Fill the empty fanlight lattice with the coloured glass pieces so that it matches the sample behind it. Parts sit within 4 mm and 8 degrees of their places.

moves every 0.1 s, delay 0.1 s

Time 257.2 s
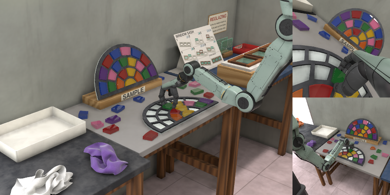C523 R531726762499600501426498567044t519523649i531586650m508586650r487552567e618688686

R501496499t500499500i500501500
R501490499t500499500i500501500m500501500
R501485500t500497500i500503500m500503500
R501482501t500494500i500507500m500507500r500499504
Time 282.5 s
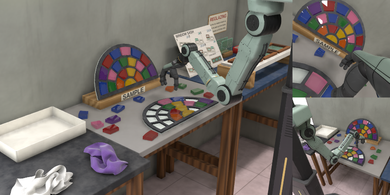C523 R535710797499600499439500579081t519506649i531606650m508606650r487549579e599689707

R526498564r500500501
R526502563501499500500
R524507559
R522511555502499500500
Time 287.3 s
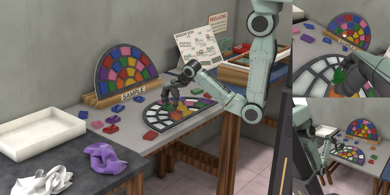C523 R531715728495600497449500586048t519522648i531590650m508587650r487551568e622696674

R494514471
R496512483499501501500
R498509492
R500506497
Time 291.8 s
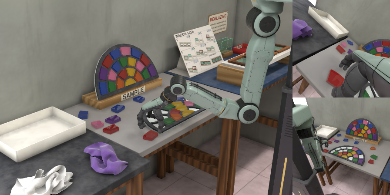C523 R506721682500600500415500552074t519509649i531602650m508603650r487548580e614696675

R500522500t500507500i500493500m500493500
R501520500t500510500i500490500m500490500
R500511500t500511500i500489500m500489500
R500505500t500510500i500489500m500489500
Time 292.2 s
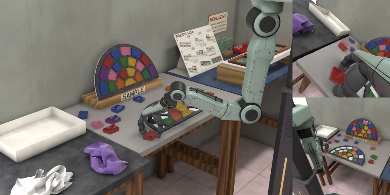C523 R506729682500600500415500552058t520517649i531594650m508594650r487548580e616696675

Rt500510500i500495500m500495500
Rt500498500i499499500m500499500
Rt500502499i499498499m500499499r500500499
R500500500t501507498i499495499m500495498r500500496
R500497500t501511498i500494499m500494498
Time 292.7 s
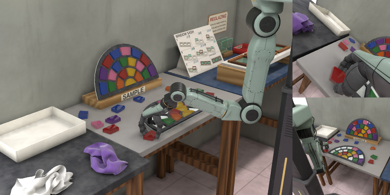C523 R506729682500600500415500553046t520523648i530587650m508588650r487548579e616696675

R500492500r500500496
R500485500t500512498i499492499m499493499r500500497
R500479501r500500497
R504477508500502500500t501513498r500500497
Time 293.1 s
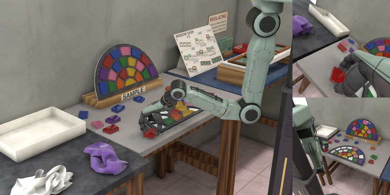C523 R506725682500600500415500553043t520524648i531586650m508586650r487548574e616696675

R509478517500505500500r500501497
R516481530500510500500
R522484541500513500500r500501497
R526487549501515500500
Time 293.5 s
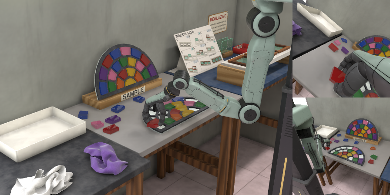C523 R511716692499600500421500562043t520524648i530586650m508586650r487549571e615696675

R528490553501516500500
R529493554501517500500r500501498
R529495554502518500500
R529496555502518500500
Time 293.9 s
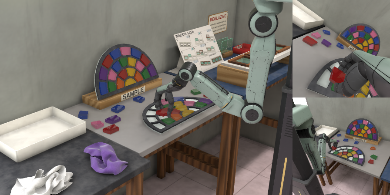C523 R524712715499600500439499579043t520524648i530586650m508586650r487550568e620696675

R530497555502517500500t500513498m500494498r499501499
R530498555502517499500
R529500555502517499500
R529501555502518500500
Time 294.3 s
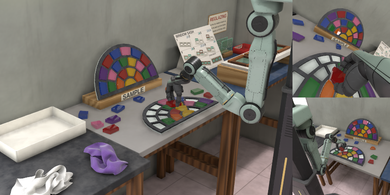C523 R538711739499600501461498592043t519524648i530586650m508586650r486551567e620696675

R529502555502518500500
R529503556502517499500
R529505556502517499500
R529508555502518499500
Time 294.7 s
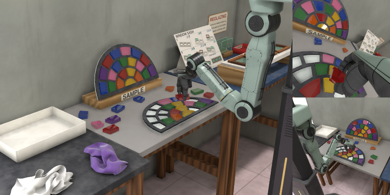C523 R551712763499600502486497599043t519524648i530586650m508586650r486551567e616696679

R528510553503517499500
R523512544503514500500
R518513534502511500500
R511512522501507499500
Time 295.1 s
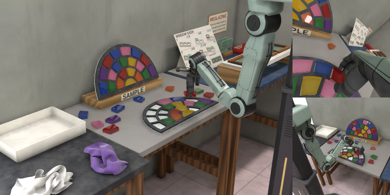C523 R563717783500600504510496599043t519524648i530585650m508586650r486551567e612695686

R505511512501504499500
R502508505
R501504502
R500502501501500500500
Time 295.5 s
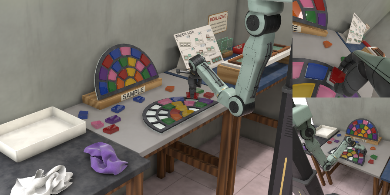C523 R566721788501600504515496599043t519524648i530585650m508586650r486551567e611695689

R500501500
hold
hold
R500505501500500501500
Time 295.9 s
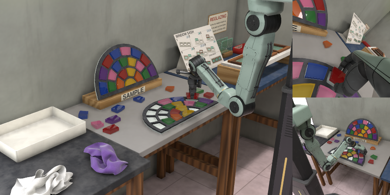C523 R566722789501600505515495599043t519524648i530585650m508586650r486551567e611695688

R500510502
R500509501500500501500
R500505500
R500503499498500501500
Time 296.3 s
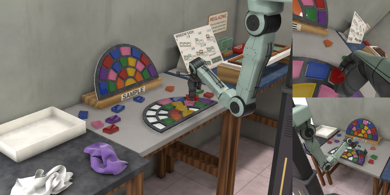C523 R566725789500600505515495599043t519524648i530585650m508586650r486551567e612695688

R499501498496500501500
hold
hold
R500501499t501510499i500495499m500495499
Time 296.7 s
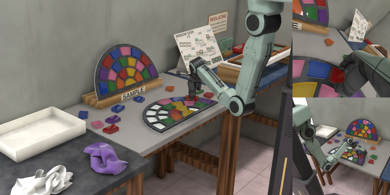C523 R565726789499600501515499599043t519524648i530586650m508586650r486551567e611695689

Rt500503500i500498500m500498500
Rt500499500i500501500m500501500
hold
R500496499t500498500
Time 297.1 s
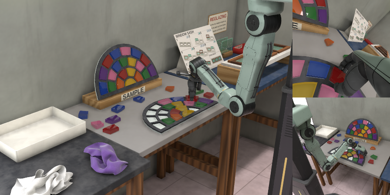C523 R565726789499600501515499599045t519524648i530588650m508588650r486551567e611695689

R500491498i499500500m500500499
R500485499t500496500i500502500m500502500
R500482501t500493500i500507500m500507500r500499504
R496478507500502500500t500491500i501510500m500510500r500499506
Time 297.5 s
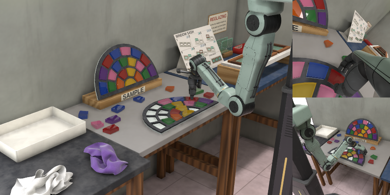C523 R565721788499600502515499599049t519521648i530589650m508589650r486551567e611695689

R491475515499506499500t500489500i500512500m500512500r501499506
R483477528499511499500t501489500i500511500m500511500r501499507
R475482539500515500500i500509500m500509500r500499506
R473489542500516500500m500505500r500499505
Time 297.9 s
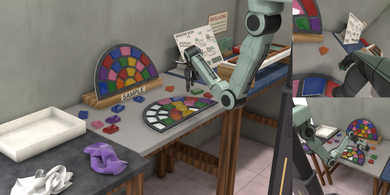C523 R560711797499600501527499596076t519508649i530603650m508603650r487550575e603692700

R474495540500516499500t500499500r500499503
R477498537500515499500
R480502532500513500500
R482505528501511501500
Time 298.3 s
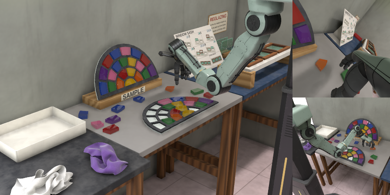C523 R550709815500600500549500587081t520506648i531607650m508606650r487548579e588681719

R483507527501511500500
R484508526501510500500
R486510522501508500500
R488513519500507501500
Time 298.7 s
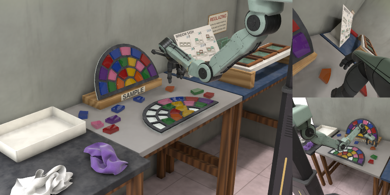C523 R543713827501600500563500578081t520506648i531607650m508606650r487548579e579669731

R489514517500507501500
R493515512501505500500
R495514506501502500500
R498510502
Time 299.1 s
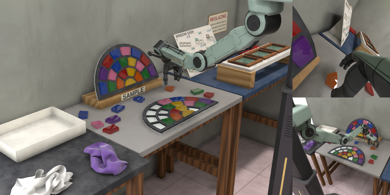C523 R539719833501600500569500572081t520506648i531607650m508606650r487548579e572658739

R500505501
hold
R500501500
hold
